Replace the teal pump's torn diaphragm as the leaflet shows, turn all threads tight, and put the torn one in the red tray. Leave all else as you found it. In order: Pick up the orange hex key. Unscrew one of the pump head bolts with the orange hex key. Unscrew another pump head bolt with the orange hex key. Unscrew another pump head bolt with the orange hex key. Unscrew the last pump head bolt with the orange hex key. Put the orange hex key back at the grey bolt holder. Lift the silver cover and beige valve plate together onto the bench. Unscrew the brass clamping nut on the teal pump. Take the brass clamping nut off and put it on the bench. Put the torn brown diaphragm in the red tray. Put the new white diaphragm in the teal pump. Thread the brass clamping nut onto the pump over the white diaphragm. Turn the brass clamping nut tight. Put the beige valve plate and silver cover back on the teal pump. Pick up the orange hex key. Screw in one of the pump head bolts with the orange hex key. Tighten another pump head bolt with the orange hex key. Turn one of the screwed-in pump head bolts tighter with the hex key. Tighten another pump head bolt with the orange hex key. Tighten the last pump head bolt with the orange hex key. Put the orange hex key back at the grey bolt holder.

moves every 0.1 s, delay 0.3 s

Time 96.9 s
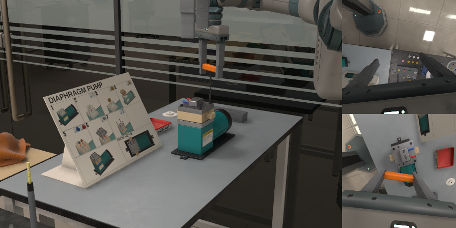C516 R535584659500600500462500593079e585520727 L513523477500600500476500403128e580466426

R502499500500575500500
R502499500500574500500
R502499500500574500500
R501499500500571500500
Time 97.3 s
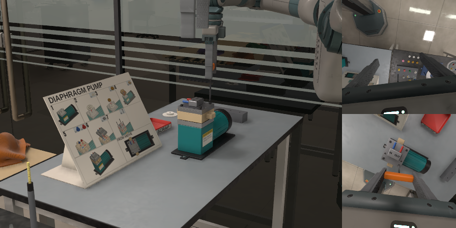C516 R535584659500600500542500591079e585519727 L513523478500600500476500403128e580467426

R501501500500552500500
R501503500500530500500
R501504500
R501504500
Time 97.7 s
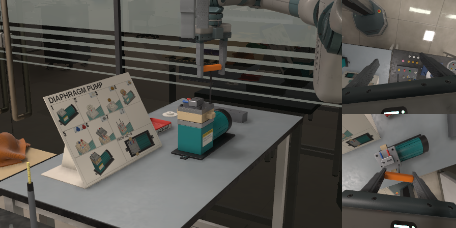C516 R535584659500600500594500533079e585519727 L513523478500600500476500403128e580467426

Re499499500
hold
hold
hold
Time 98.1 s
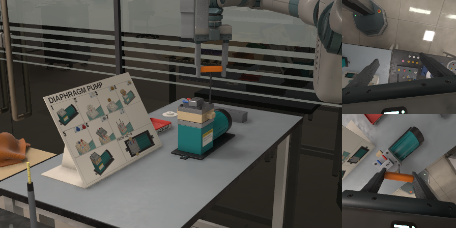C516 R535585659500600500599500516079e585520727 L513523478500600500476500403128e580467426

hold
hold
R501500500500478500500
R501500500500455500500
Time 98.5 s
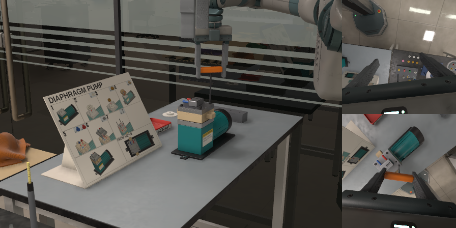C516 R535586659500600500599500516079e585519727 L513523477500600500476500403128e580466426

R501500500500436500500e501501501
R501500501500428500500
R501500501500426500500
R501500501500426501500
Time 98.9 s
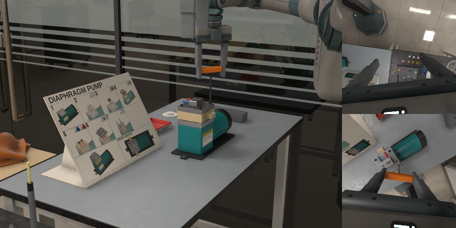C516 R535586659500600501586499551079e585520727 L513523477500600500476500403128e580466426

R501500500500426501500e501501501
R501500500500425500500
R501500500500425500500
R501500500500425500500
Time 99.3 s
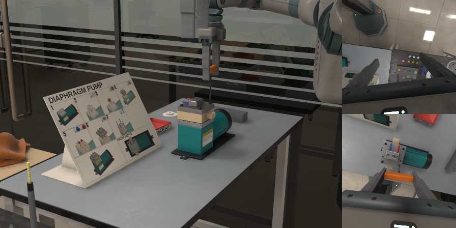C516 R535586659500600500523500597079e585520727 L513523477500600500476500403128e580467426

R501500500500426500500e499504500
R501500500500426500500
R501500500500426500500
R501500500500425500500e500500500
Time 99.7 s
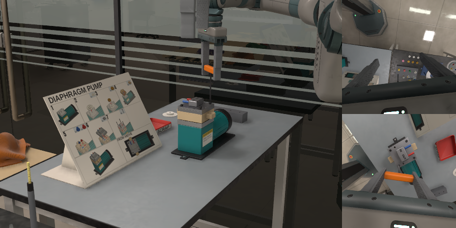C516 R535586659500600501444500583079e585521727 L513523477500600500476500403128e580466426

R501500500500425500500
R501500500500425500500
R501500500500425500500
R501500500500425500500e499503500
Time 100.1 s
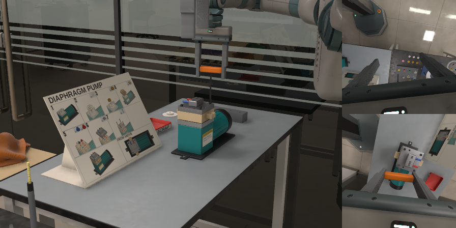C516 R535586659500600500401500515079e585521727 L513523477500600500476500403128e580466426

R501500500500425500500
R501500500500426500500
R501500500500426500500e500500500
R501500500500426500500
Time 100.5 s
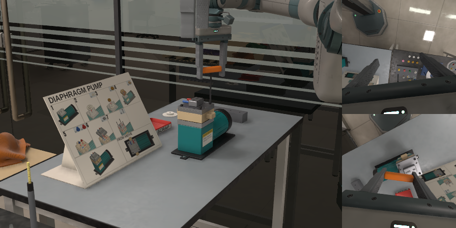C516 R535585659500600500422500437079e585522727 L513523478500600500476500403128e580466426

R501500501500425500500
R501500501500425500500
R501500501500425500500e500501500
R501499500500429501500
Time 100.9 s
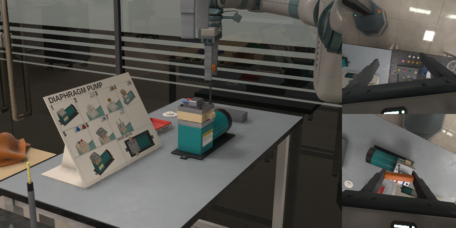C516 R535585659500600500492500400079e585523727 L513523477500600500476500403128e580467426

R501496500500448501500
R501494500500474501500
R501493500500511500500
R501494500500542500500
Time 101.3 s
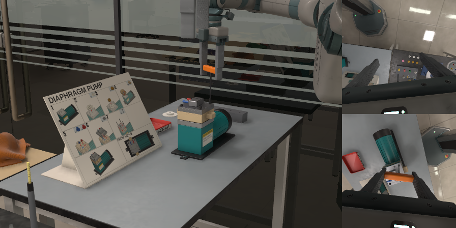C516 R535585659500600500564500423079e585523727 L513523478500600500476500403128e580467426

R502497500500562500500e500496500
R502499500500571500500
R501499500500573500500
R501500500500574500500
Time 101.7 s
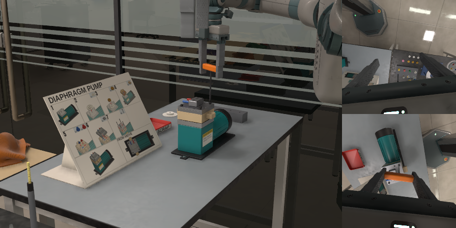C516 R535584659500600500541500409079e585523727 L513523477500600500476500403128e580467426

R501499500500574500500e499498500
R501499500499574500500
R501499500499574500500e501494500
R501500500500575500500
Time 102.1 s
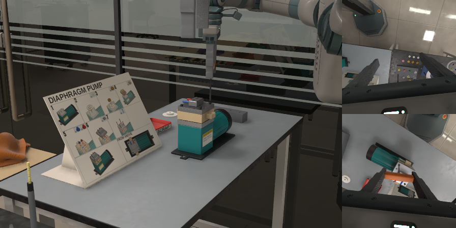C516 R535584659500600501462501408079e585522727 L513523478500600500476500403128e580467426

R501499500500575500500
R501499500500575501500
R501499500500574501500
R501499501500574501500e501496500
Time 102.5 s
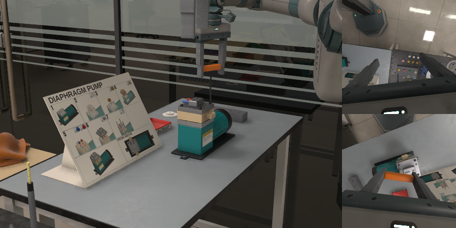C516 R535584659500600500406500465079e585521727 L513523477500600500476500403128e580466426

R502499501500575500500
R501499501500575500500
R501499500499575500500
R501499500500574500500e499498500
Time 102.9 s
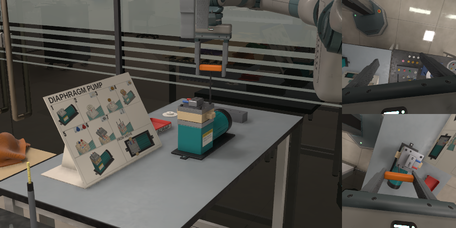C516 R535584659500600500410500544079e585520727 L513523478500600500476500403128e580467426

R502499500500574500500
R502499500500575500500e499495499
R502500500500575500500
R501499500500575500500
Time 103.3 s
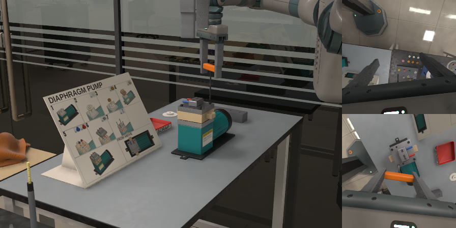C516 R535584659500600500472500596079e585519727 L513523478500600500476500403128e580466426

R501499500500575500500e500495500
R501499500500574500500
R501499500500574500500
R502500500500571500500
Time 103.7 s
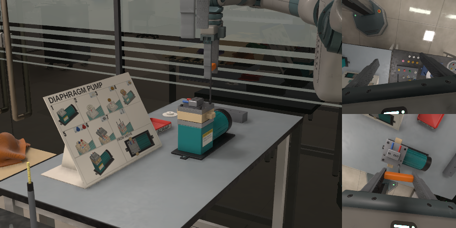C516 R535584659500600500551500586079e585518727 L513523477500600500476500403128e580466426

R502501500500552500500
R501503500500530500500
R501504500
R501504500
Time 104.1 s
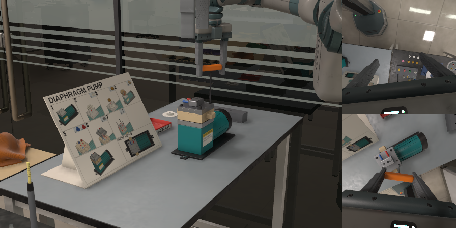C516 R535584659500600500597500526079e586518727 L513523477500600500476500403128e580466426

hold
hold
hold
R501500500500477500500e499499500
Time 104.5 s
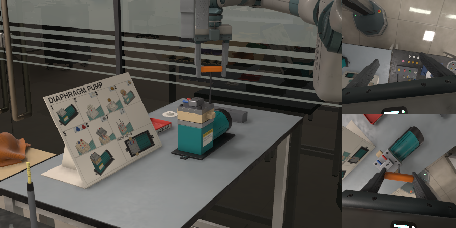C516 R535585659500600500599500516079e585518727 L513523478500600500476500403128e580466426

R501500500500454500500
R501500500500435500500
R501500500500429500500e499503500
R501500501500427500500
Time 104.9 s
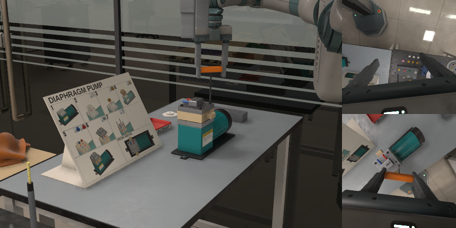C516 R535585659500600500594500534079e585518727 L513523477500600500476500403128e580466426

R501500501500426500500e500501500
R501500501500426500500
R501500500500425500500
R501500500500425500500e500503501
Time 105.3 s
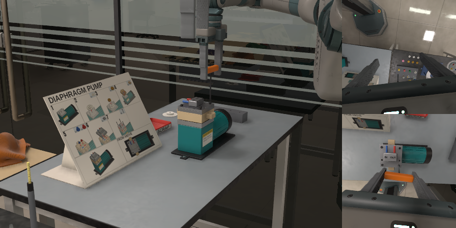C516 R535585659500600500542500591079e585519727 L513523477500600500476500403128e580466426

R501500500500425500500
R501500500500426500500
R501500500500426500500e499503500
R501500501500426500500
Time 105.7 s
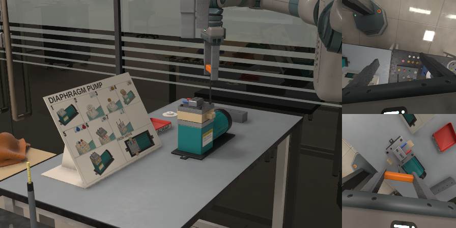C516 R535585659500600500462500592079e585520727 L513523477500600500476500403128e580466426

R501500501500425500500e501501501
R501500501500425500500
R501500500500425500500
R501500500500425500500e499503500
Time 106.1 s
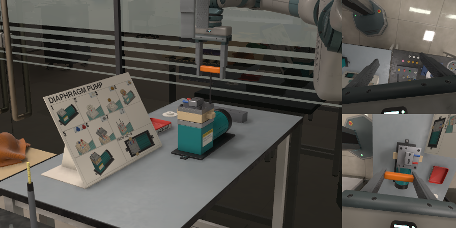C516 R535585659500600500406500535079e585520727 L513523477500600500476500403128e580466426

R501500500500426500500
R501500500500426500500e499501500
R501500500500426500500
R501500500500425500500
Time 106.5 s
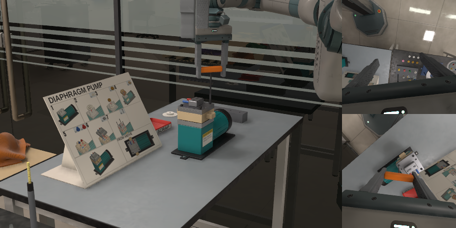C516 R535585659500600500411500455079e585521727 L513523478500600500476500403128e580466426

R501500500500425500500e500502500
R501500500500425500500
R501500500500425501500
R502500500500425501500e500503500
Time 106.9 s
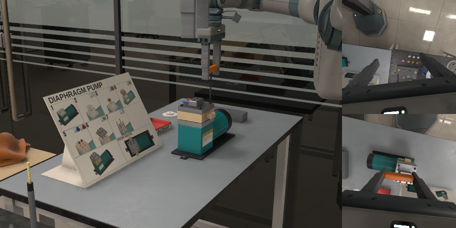C516 R535585659500600500472500404079e585522727 L513523477500600500476500403128e579466426

R501499501500429501500
R501497501500449500500
R501494500500475500500
R501493500500512500500e499494499
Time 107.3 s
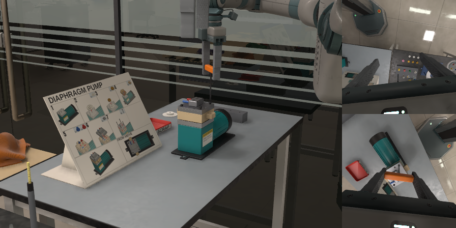C516 R535585659500600500551500414079e585523727 L513522478500600500476500403128e580466426

R501494500500541501500e500492499
R501497500500562501500
R502498500500570500500
R501499500499573500500
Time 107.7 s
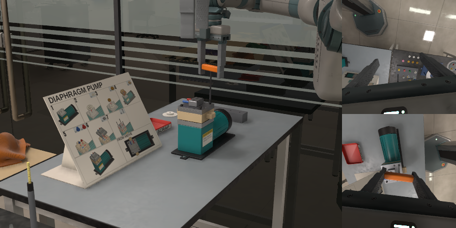C516 R535584659500600500556500417079e585522727 L513523478500600500476500403128e580466426

R501499500499574500500
R501499500499574500500e499498499
R501499500500575500500
R501499500500574500500e498495499
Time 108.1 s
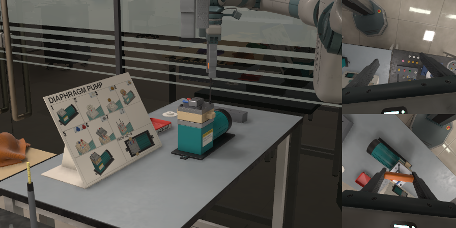C516 R535584659500600500481500402079e585521727 L513523478500600500476500403128e580467426

R501500500500575500500
R501499500499574500500
R501499500499575500500e501496500
R501499501499575500500
